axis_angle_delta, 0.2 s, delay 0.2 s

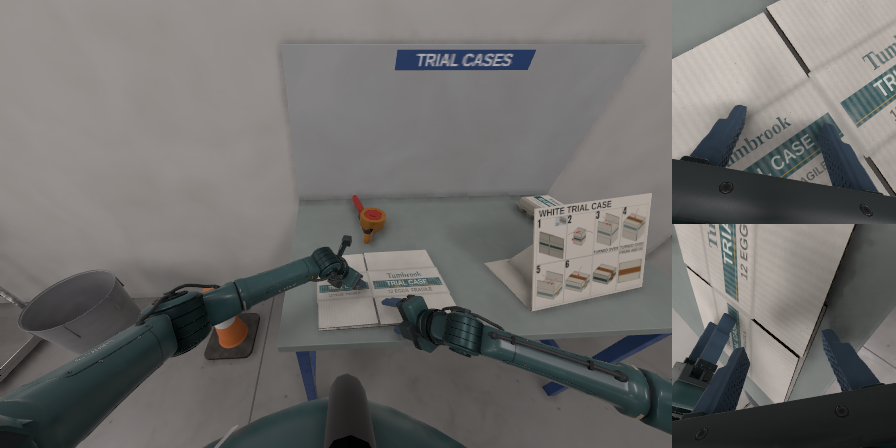R 440 -135 47, 56 41 -73, -58 -44 -69, 70. L 579 -29 27, 45 -36 -82, -62 -79 0, 70. Base. Camera 115 4 607, 79 3 -62, 4 -100 0

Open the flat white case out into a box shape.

right position: 0.0 0.0 -0.3
left position: 0.0 0.1 -0.5; rotation: 0.98 0.06 0.21 0.7
base: 0.0 0.0 0.0
